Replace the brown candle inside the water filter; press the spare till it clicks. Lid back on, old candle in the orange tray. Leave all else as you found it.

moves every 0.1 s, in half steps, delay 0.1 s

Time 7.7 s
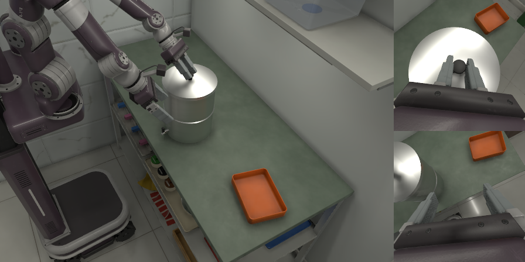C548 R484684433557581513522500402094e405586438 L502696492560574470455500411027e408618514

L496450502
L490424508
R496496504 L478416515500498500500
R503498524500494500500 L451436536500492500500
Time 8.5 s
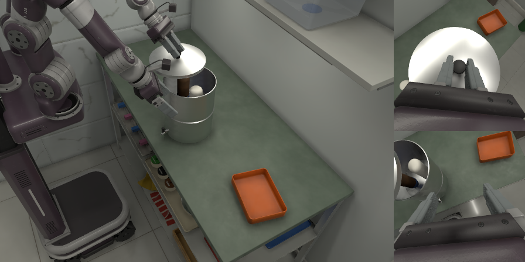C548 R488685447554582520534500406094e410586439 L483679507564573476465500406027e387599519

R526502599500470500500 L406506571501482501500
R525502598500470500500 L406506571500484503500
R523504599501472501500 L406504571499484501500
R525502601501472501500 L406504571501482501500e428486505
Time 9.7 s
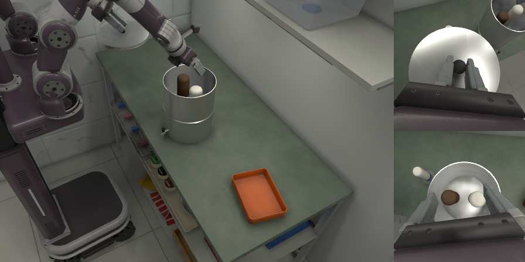C548 R502688496538583541574499433094e433592453 L429682549568574499499499400027e351589522

L489500506e500498500
Le501500501
hold
hold
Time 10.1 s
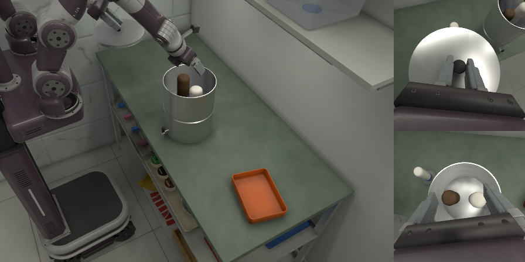C548 R502688496538583541574500433094e433592453 L428682550567574500500500400027e351588522

hold
hold
R497496497
hold
R499498499
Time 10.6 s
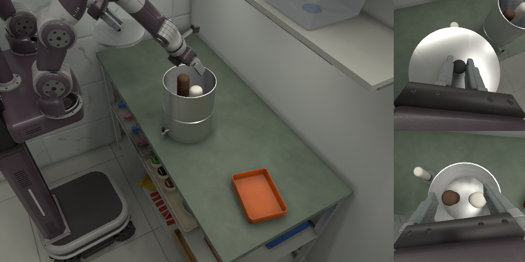C548 R502688496538583541574500433094e433592453 L428682550567574500500500400027e351588522

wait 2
R486514509495494506469
R476530521489490509500
R472544528485486511500
R472550528486486512500
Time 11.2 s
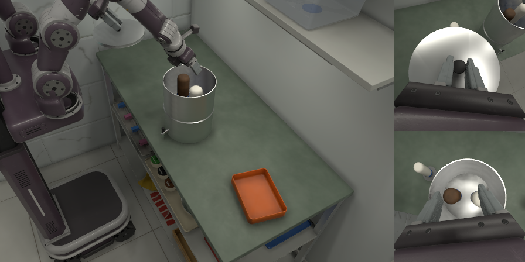C548 R499692499532587538578499437063e436594457 L428682550567574500500500400027e351588522

R478550521490490508500
R486546512496494504500
R493544502499498501500 L497496497
R496544499
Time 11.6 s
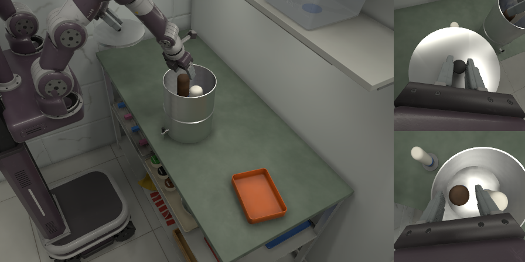C548 R495704503524591535582500442063e442599462 L428682550567574500500500400027e351588522

R499542499500500500500
R499538499
R499522499
hold
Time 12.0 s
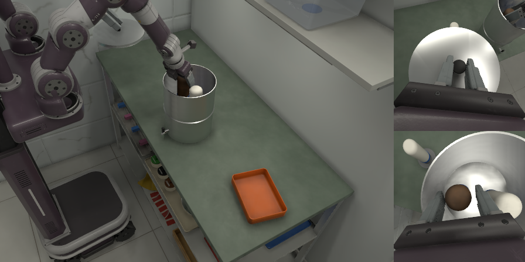C548 R495713503524591534582500442063e445604464 L428682550567574500500500400027e351588522

hold
R496498499500500500460
R499500499500500500460
R499498499500500500460
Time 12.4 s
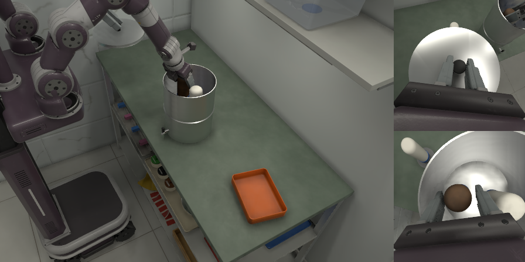C548 R495713503524591534582500442047e445604464 L428682550567574500500500400027e351588522

R501498499500500500490
R500498497500500500490
R500498497500500497490
hold
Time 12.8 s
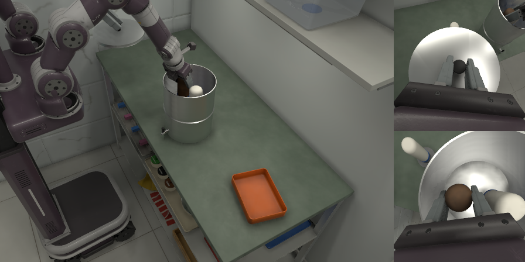C548 R495713503524591535582500442047e445604464 L428682550567574500500500400027e351588522

hold
hold
hold
hold
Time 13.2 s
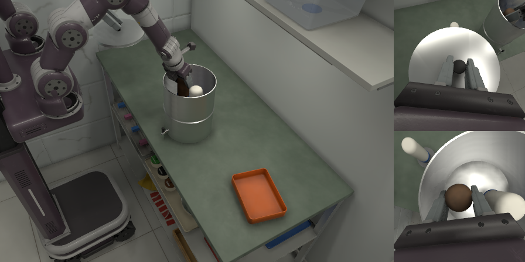C548 R495713503524591535582500442047e445604464 L428682550567574500500500400027e351588522

R501492499
R501484499
R501474499
R500464497
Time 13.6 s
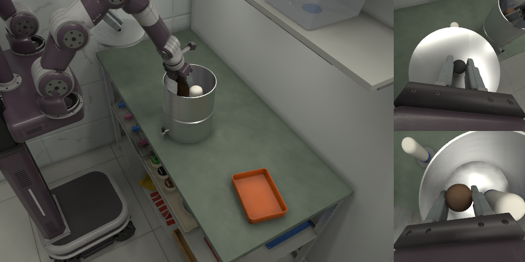C548 R495711503523591534582501443047e445603464 L428682550567574500500500400027e351588522

R499448499505500494500
R499434499508500494500
R498414496511500494500
R501396493511502491500
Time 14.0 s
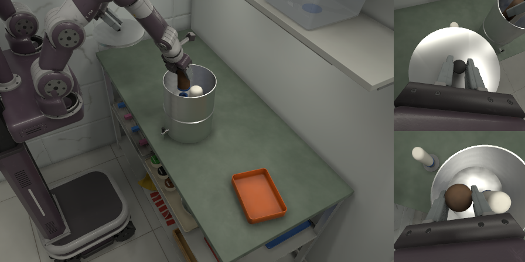C548 R495695502528587540582500442047e437596459 L428682550567574500500500400027e351588522

R508390483512504489500
R517394469514506491500
R536406451512510492500
R551426435511514491500
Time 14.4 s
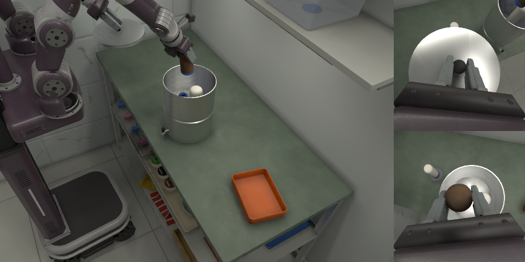C548 R501674494536581546578500437047e426588450 L428682550567574500500500400027e351588522

R561454423508518491500
R566482414505522494500
R568508413504522496500
R565530413504522496500
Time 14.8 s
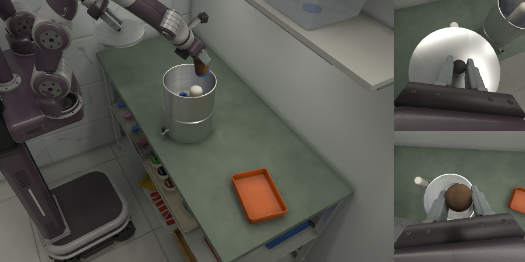C548 R515672477546577543568500427047e430589444 L428682550567574500500500400027e351588522

R562546416501520496500
R560556419500520497500
R556562424500518500500
R553564424500518500500
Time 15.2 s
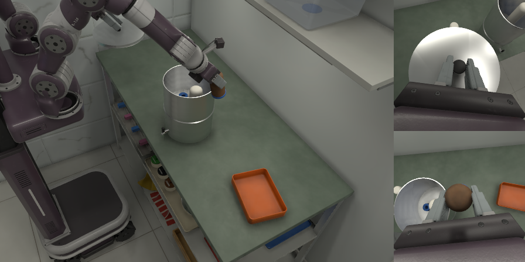C548 R527683462551577538559501419047e442596439 L428682550567574500500500400027e351588522

R553566424499518499500
R551566425499518499500
R551566425500518497500
R551566425500518497500
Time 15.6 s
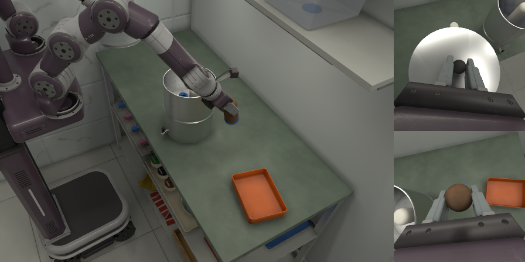C548 R539698446556577531548500412047e455607433 L428682550567574500500500400027e351588522

R551566425499520499500
R550566427499520499500
R553566427499518499500
R553564427499518499500
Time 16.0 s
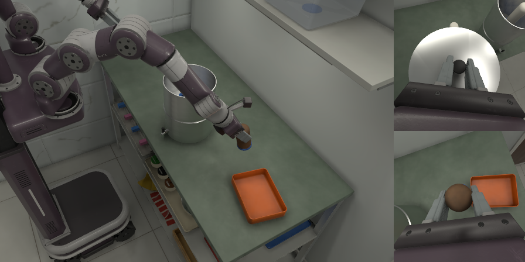C548 R552715428559577522535500406047e465622426 L428682550567574500500500400027e351588522

R552562428500518497500
R549560431500516497500
R538548443499514499500
R526534459499512499500
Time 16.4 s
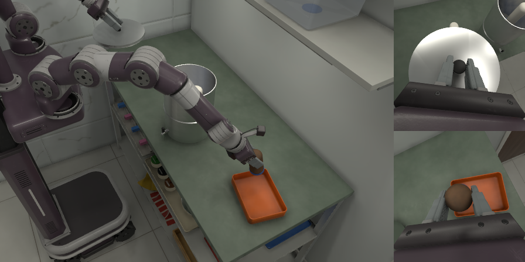C548 R561727416561577516525500403047e472639420 L428682550567574500500500400027e351588522

R513514480
R503502494
hold
R497496500
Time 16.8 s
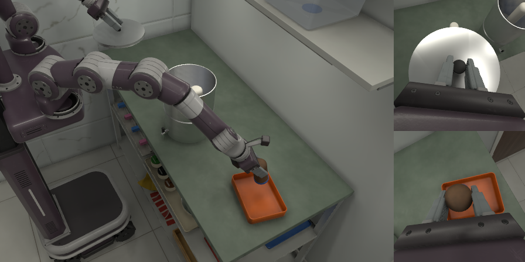C548 R563729413562577514523500403047e473643419 L428682550567574500500500400027e351588522

R497498500501500499508
R499508501504500490500
R502520504505498483500
R502536504506498476500e501542490
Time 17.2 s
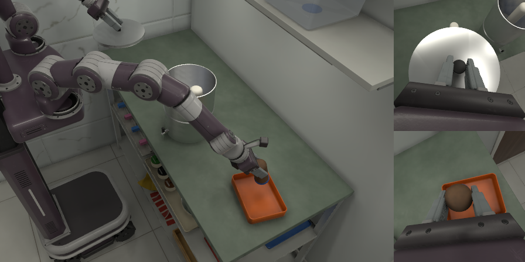C548 R564731413567573516523500403048e473646418 L428682550567574500500500400027e351588522

R501544501508500470500e501554487
R500548497507502471500
R499546499505502477500
R494544500502500486500
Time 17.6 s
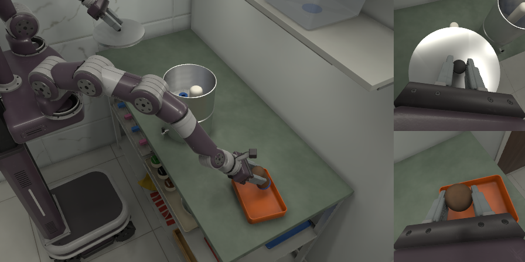C548 R564744413580557519523500403048e473658416 L428682550567574500500500400027e350589522

R487540499
R477528495499500501500
R470520494499500507500
R470522494498500514508
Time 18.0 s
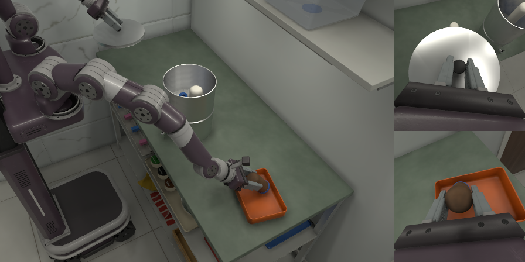C548 R560749412579558520524501403048e472663415 L428682550567574500500500400027e350589522

R476528494494500522500
R484530499491500527500
R489528501493500532500
R490530502493500532500
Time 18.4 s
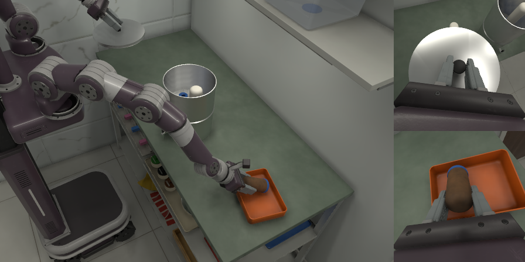C548 R558755412566573517524501403048e474662416 L428682550567574500500500400027e350589522

R492532500492500530500
R494528500493500526500
R497520497494502519500
R494510497496502510500
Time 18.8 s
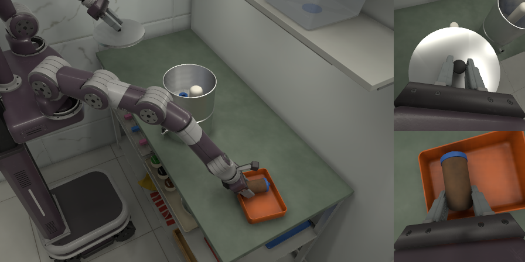C548 R557761412553584513523500403048e475667418 L428682550567574500500500400027e350589522

R493506499
hold
hold
R499496499500500500500
hold
